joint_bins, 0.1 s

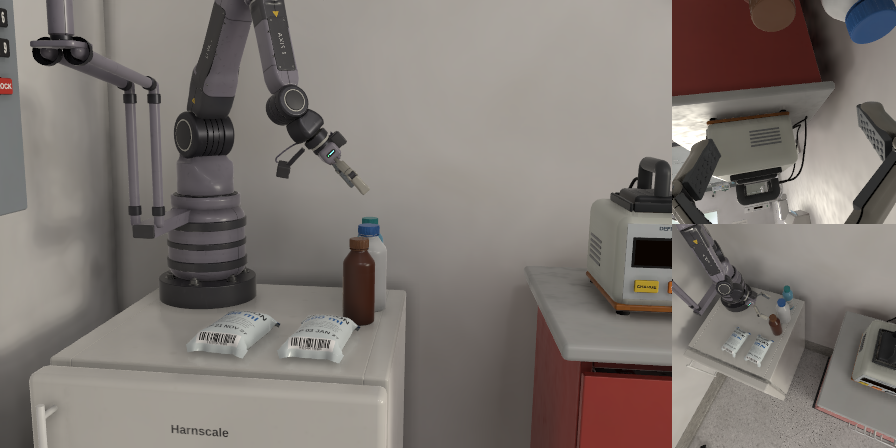R joints 40 23 140 -81 -36 27, 340 -137 254, 63 22 -75, -33 94 0, 92. Camera 484 -1396 406, -15 97 -17, 99 15 0

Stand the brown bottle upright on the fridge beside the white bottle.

127 125 123 119 129 141 254
